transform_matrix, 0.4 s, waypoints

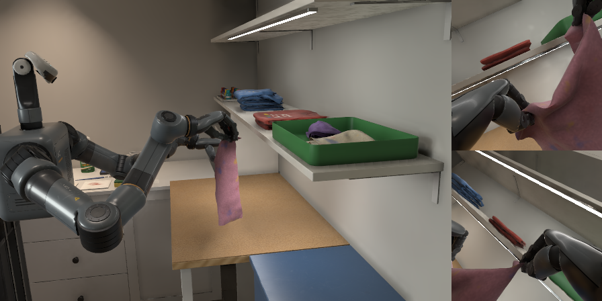R 639 -92 1223, 69 20 -70, 65 26 71, 0, tips 15 43 123, 24 49 125, 6 48 124, -13 48 121. L 658 71 1091, 42 -29 -86, -90 -1 -44, 0, tips 17 -36 124, 24 -49 125, 6 -53 127, -13 -47 121. Base. Camera 399 -1322 1463, 18 96 -22, 98 -19 -4
right matrix: -0.319 0.651 0.689 0.639 0.947 0.256 0.196 -0.092 -0.049 0.715 -0.698 1.223; gripper: 0.000; thumb: 0.015 0.043 0.123; index: 0.024 0.049 0.125; middle: 0.006 0.048 0.124; ring: -0.013 0.048 0.121
left matrix: -0.113 -0.899 0.422 0.658 -0.958 -0.014 -0.285 0.071 0.263 -0.437 -0.860 1.091; gripper: 0.000; thumb: 0.017 -0.036 0.124; index: 0.024 -0.049 0.125; middle: 0.006 -0.053 0.127; ring: -0.013 -0.047 0.121
base: 0.000 0.000 0.000

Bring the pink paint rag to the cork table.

right matrix: -0.030 0.708 0.705 0.647 0.989 0.122 -0.081 -0.080 -0.144 0.695 -0.704 1.196; thumb: 0.021 0.072 0.108; index: 0.022 0.030 0.115; middle: 0.006 0.039 0.120
left matrix: -0.114 -0.847 0.520 0.669 -0.991 0.059 -0.120 0.123 0.071 -0.529 -0.846 1.111; thumb: 0.021 -0.069 0.109; index: 0.022 -0.030 0.115; middle: 0.006 -0.039 0.120; ring: -0.012 -0.048 0.121
